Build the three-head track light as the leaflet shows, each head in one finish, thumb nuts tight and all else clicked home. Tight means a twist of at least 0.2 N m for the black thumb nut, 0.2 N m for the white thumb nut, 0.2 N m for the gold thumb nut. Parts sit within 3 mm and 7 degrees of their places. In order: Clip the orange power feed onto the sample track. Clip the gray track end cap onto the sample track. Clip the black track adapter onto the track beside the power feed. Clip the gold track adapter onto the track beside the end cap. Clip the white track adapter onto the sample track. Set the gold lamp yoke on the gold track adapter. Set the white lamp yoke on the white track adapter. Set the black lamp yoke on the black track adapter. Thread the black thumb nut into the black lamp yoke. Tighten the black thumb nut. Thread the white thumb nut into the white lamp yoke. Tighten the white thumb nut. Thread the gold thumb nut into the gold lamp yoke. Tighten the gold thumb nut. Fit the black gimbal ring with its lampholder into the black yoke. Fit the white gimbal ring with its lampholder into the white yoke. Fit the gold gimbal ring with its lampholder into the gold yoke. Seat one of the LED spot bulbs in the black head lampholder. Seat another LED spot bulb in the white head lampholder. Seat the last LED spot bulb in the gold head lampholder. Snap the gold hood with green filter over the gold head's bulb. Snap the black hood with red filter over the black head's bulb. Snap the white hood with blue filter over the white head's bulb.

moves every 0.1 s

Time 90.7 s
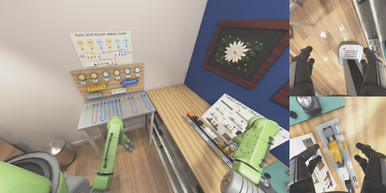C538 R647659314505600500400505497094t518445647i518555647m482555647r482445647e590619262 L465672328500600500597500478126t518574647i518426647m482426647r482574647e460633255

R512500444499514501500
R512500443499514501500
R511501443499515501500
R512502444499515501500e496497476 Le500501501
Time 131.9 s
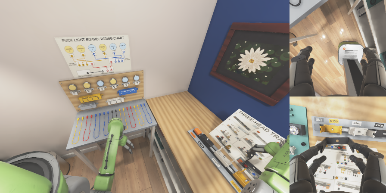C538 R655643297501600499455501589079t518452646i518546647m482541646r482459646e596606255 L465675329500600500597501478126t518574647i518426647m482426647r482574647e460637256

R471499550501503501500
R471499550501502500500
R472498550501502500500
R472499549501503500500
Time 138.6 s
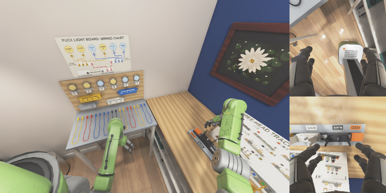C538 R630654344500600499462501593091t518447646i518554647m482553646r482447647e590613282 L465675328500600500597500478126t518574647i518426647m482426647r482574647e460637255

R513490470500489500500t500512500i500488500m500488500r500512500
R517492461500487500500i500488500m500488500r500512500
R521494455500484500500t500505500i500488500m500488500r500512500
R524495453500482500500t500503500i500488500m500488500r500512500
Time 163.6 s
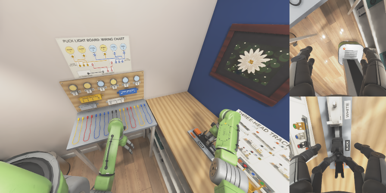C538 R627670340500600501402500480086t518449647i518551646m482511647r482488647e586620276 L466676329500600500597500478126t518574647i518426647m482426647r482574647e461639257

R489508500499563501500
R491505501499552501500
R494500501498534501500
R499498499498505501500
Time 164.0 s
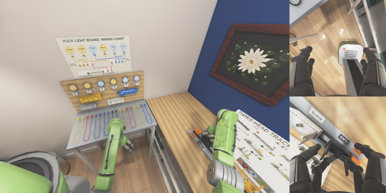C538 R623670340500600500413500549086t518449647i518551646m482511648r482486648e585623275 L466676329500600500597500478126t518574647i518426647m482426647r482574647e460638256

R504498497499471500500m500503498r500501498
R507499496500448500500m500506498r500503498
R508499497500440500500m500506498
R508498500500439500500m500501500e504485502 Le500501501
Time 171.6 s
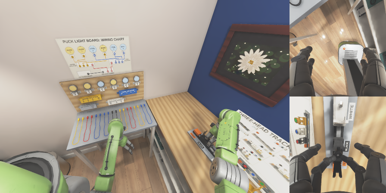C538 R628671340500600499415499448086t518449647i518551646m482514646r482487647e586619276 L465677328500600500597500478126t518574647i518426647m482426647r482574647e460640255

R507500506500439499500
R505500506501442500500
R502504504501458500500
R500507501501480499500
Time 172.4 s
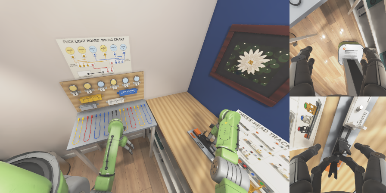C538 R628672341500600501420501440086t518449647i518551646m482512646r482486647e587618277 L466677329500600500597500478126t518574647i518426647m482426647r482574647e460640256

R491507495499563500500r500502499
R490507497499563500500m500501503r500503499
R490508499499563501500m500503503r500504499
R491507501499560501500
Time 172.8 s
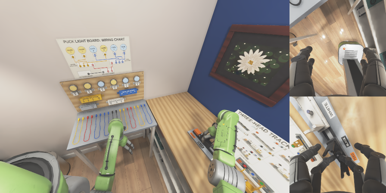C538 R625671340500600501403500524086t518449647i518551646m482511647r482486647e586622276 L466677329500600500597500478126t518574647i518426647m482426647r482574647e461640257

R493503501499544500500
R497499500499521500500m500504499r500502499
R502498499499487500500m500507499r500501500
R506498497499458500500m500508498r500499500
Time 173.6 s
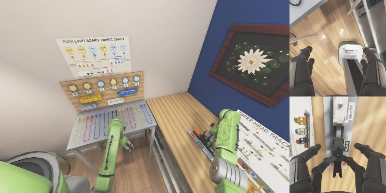C538 R628671340500600499414499448086t518449647i518551646m482514647r482487647e586619276 L465677328500600500597500478126t518574647i518426647m482426647r482574647e460640256

R507500505500438499500
R505500506501442499500
R502504504501458500500
R500507501500480500500
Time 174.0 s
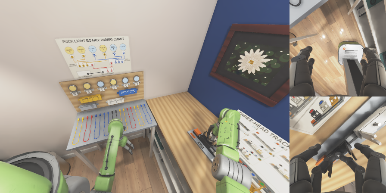C538 R629672342500600500469500405086t518449647i518551646m482513646r482487647e588615277 L465677328500600500597500478126t518574647i518426647m482426647r482574647e460640255

R499507496500514499500
R497507493500544500500m500500502
R494507492500559500500m500500503r500500499
R493507493499563500500m500498503
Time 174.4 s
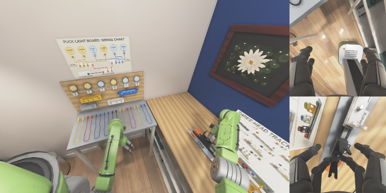C538 R628672341500600501421500439086t518449647i518551646m482512646r482487647e587618277 L466677329500600500597500478126t518574647i518426647m482426647r482574647e461640256

R491507494499563500500
R490508496499563500500m500500503
R490508499499563500500m500501502
R492507501498560500500m500505502
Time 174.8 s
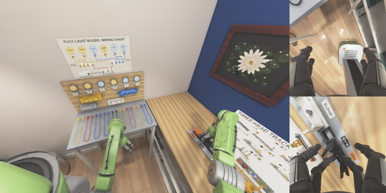C538 R625672340500600501403500524086t518449647i518551646m482509647r482487646e586623276 L466677329500600500597500478126t518574647i518426647m482426647r482574647e461640256

R495502501498544500500m500508502r500500501
R498498500499525500500m500512502
R498497499500512500500m500513501
Rm500511500
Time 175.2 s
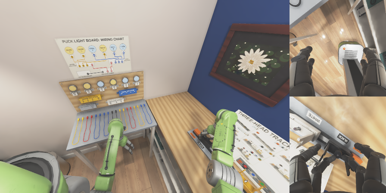C538 R623671339500600500416500554086t518449647i518551646m482520648r482487647e584624275 L465677328500600500597500478126t518574647i518426647m482426647r482574647e460639255

Rm500498499
Rm500493499
R499499499m500492499
Rm500495500
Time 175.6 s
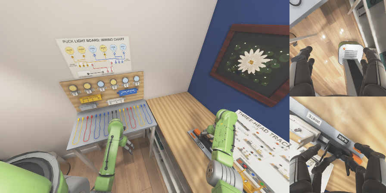C538 R623671340500600500416500554086t518449647i518551646m482515646r482487647e584624275 L466677328500600500597500478126t518574647i518426647m482426647r482574647e460640255

R502500499500487500500
R505499498500463500500
R508499497500446500500m500499500
R509499497500440500500
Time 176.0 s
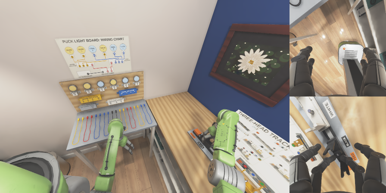C538 R625671339500600500400500501086t518449647i518551646m482513647r482487647e585622275 L465677328500600500597500478126t518574647i518426647m482426647r482574647e460640255

R508499500500439500500
R508499502500439500500
R507499504500439500500
R506499506501439499500
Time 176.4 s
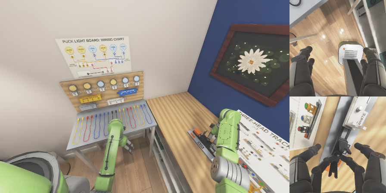C538 R629671341500600499436499423086t518449647i518551646m482513647r482487647e587618276 L465677328500600500597500478126t518574647i518426647m482426647r482574647e460640255

R503502506501449499500
R501506503500467499500
R499508499500497500500
R498507494500531500500
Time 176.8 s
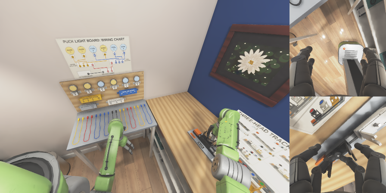C538 R630672342500600500461500408086t518449647i518551646m482512646r482487647e588616278 L466677329500600500597500478126t518574647i518426647m482426647r482574647e461640256

R496507492500553500500m500502502r500500499
R494507492499561500500
R492507493499563500500m500503503r500501499
R490507495499563500500m500502503
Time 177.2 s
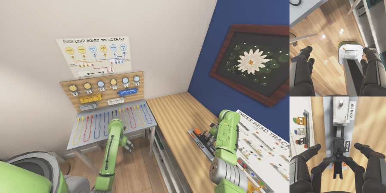C538 R627672340500600500405500469086t518449647i518551646m482512646r482487646e587620276 L466677329500600500597500478126t518574647i518426647m482426647r482574647e461640256

R489507497499563500500
R490507500499563500500r500501501
R492504501499553500500m500504504r500502501
R495499501498534500500m500506504r500504500
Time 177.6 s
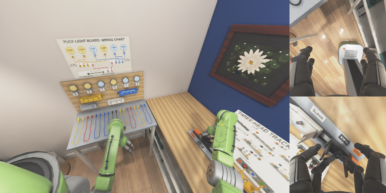C538 R624672340500600501411500546086t518449647i518551646m482510647r482486648e585624276 L466677329500600500597500478126t518574647i518426647m482426647r482574647e461640256

R499497499499504500500m500509504r500506499
R504498498499471500500m500511502r500506497
R507499496499448500500m500511500r500503498
R508498497500440500500m500501498r500498500
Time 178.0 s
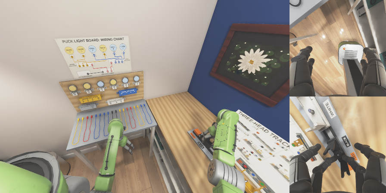C538 R625671339500600499400500501086t518449647i518551646m482521649r482491645e585622275 L465677328500600500597500478126t518574647i518426647m482426647r482574647e460639255

R508499499500439500500m500495498r500496501
R507499502500439500500m500493498
R507499505500439500500
R506499506500439500500
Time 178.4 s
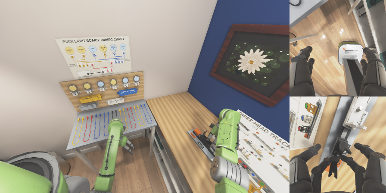C538 R629671341500600499436499423086t518449647i518551646m482514647r482488646e587618277 L465677328500600500597500478126t518574647i518426647m482426647r482574647e460640255

R504502505501449500500m500498500
R501506503501467500500
R499507499501497499500
R497507494500531499500r500498501
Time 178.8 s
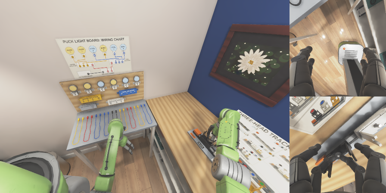C538 R630672342501600500462501408086t518449647i518551646m482513646r482488646e588616278 L466677329500600500597500478126t518574647i518426647m482426647r482574647e461640256

R494508492500554500500m500498501
R493507492499562501500r500498502
R491507494499563501500m500498502
R490507496499563500500r500497502
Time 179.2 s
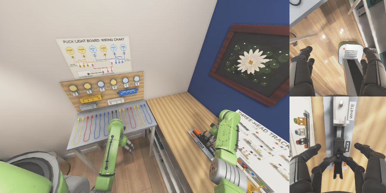C538 R627672340500600501405500469086t518449647i518551646m482513647r482488647e587620276 L466677329500600500597500478126t518574647i518426647m482426647r482574647e460640257

R489508498499563500500m500498502
R489508500499563501500
R491505501499552501500
R495500501498534501500m500504499r500501499
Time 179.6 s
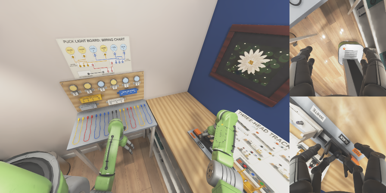C538 R624671340501600501411500545086t518449647i518551646m482509647r482486647e585624275 L466677329500600500597500478126t518574647i518426647m482426647r482574647e461640256

R499498499498505501500m500508499r500503499
R504498497499471500500m500508499r500504498
R507498496500448500500m500502500r500501499
R508498497500440500500m500498500r500499500
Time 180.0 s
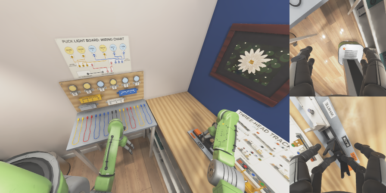C538 R625671339500600499400500501086t518449647i518551646m482516646r482489646e585623275 L465677328500600500597500478126t518574647i518426647m482426647r482574647e460639255

R508498499500439500500
R508499502500439500500
R507499505500439500500m500499500
R505499507500439500500
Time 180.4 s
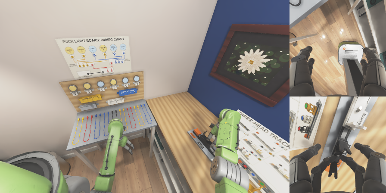C538 R629671341500600499436499423086t518449647i518551646m482514646r482487646e587618276 L465677328500600500597500478126t518574647i518426647m482426647r482574647e460640255

R503502506501449500500
R502506503501467500500
R499508498501497500500
R497507493500531499500m500500501
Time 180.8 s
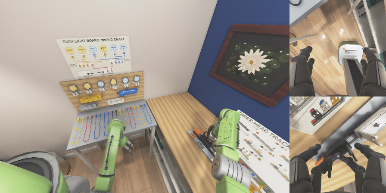C538 R630672342500600500462500408086t518449647i518551646m482512645r482487646e588616278 L466677328500600500597500478126t518574647i518426647m482426647r482574647e461640256

R495506492500554500500m500500503
R493506492499561500500m500499503r500501501
R492506494499563500500r500502501
R490507496499563500500m500500503r500501500
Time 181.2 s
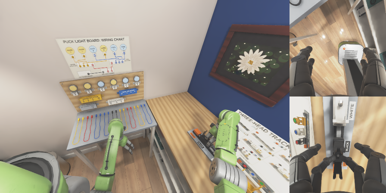C538 R627672340500600500405500469086t518449647i518551646m482511646r482486648e587621276 L466677329500600500597500478126t518574647i518426647m482426647r482574647e461640256

R490507498499563500500m500502503
R490507500499563500500m500505503r500502498
R492505501499553500500m500508503r500504497
R495500501499534501500m500511503r500506496
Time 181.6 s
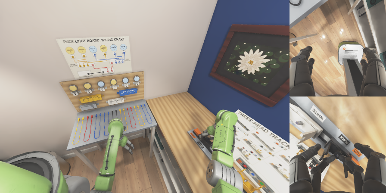C538 R624672340500600500411500546086t518449647i518551646m482510647r482485647e585624276 L466677329500600500597500478126t518574647i518426647m482426647r482574647e461640256

R498497500499518501500m500514502r500508496
Rr500504499
R498498498m500503499r500498502
Rm500494499r500496503
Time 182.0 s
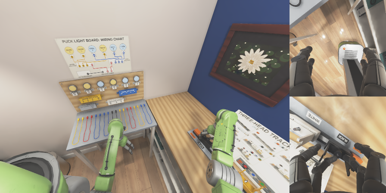C538 R623671340499600500416500554086t518449647i518551646m482521648r482490645e584624275 L465677328500600500597500478126t518574647i518426647m482426647r482574647e460639255

Rm500492499
Rm500493499r500498501
R501500499500496500500
R504500498500476500500
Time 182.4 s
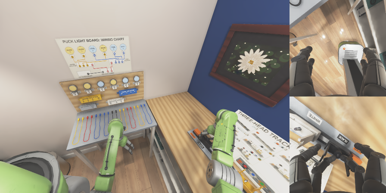C538 R623671340499600500413500549086t518449647i518551646m482514647r482487647e584624275 L465677328500600500597500478126t518574647i518426647m482426647r482574647e460640255

R506499497500453500500
R508499498500441500500
R509499499500439499500
R508499501500439500500
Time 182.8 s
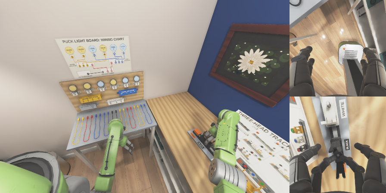C538 R627671339500600499405500468086t518449647i518551646m482513647r482487647e586621275 L465677328500600500597500478126t518574647i518426647m482426647r482574647e460640255

R507499503500439500500
R506498506501439500500
R505500506501442500500
R503504504501458499500
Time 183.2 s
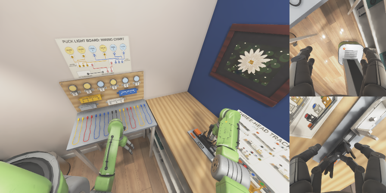C538 R629672342500600499461499408086t518449647i518551646m482513647r482487647e588617277 L465677328500600500597500478126t518574647i518426647m482426647r482574647e460640255

R501508501501480499500
R498508496500514500500
R496507493500544500500
R494507492499559500500m500501502
